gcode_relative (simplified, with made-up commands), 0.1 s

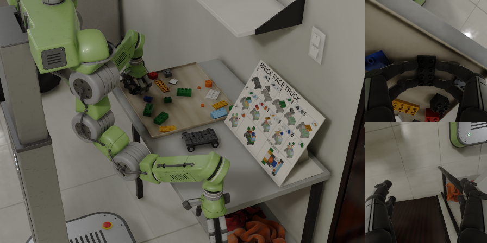R 312 -529 101, 0 0 -100, 14 99 0, 126, tips 18 -74 147, 18 74 147, -18 74 147, -18 -74 147. L 409 398 6, 0 0 -100, -46 89 0, 28, tips 18 22 130, 18 -22 130, -18 -21 130, -18 22 130. Base. Camera -258 -1593 1439, 32 73 -61, 91 -41 0

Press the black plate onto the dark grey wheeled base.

T2 G91 G1 X0.0 Y0.0 Z0.0 A0.0 B0.0 C0.0 S10.9
T2 M100 (thumb) 0.0 -2.1 0.2
T2 M100 (index) 0.0 2.5 -0.6
T2 M100 (middle) 0.0 3.0 -0.5
T2 M100 (ring) 0.0 -2.7 -0.4
